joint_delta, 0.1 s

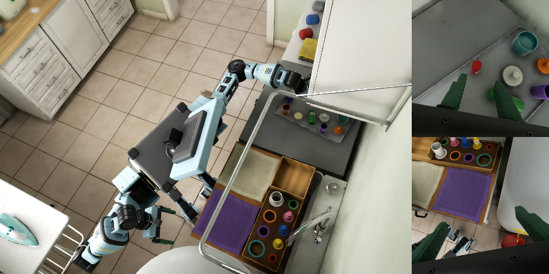R joints 147 75 -61 132 -58 90 -155, 340 -252 317, 42 40 -82, 69 -73 0, 110. L joints 132 113 -91 103 66 -73 40, 340 744 106, 38 43 -82, 76 -66 0, 45. Torso joints 362. Base. Camera 800 -235 1596, -43 25 -87, 71 68 -16

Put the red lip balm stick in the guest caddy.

R500500501500500500500500 L495493496468506516486500 B500500500
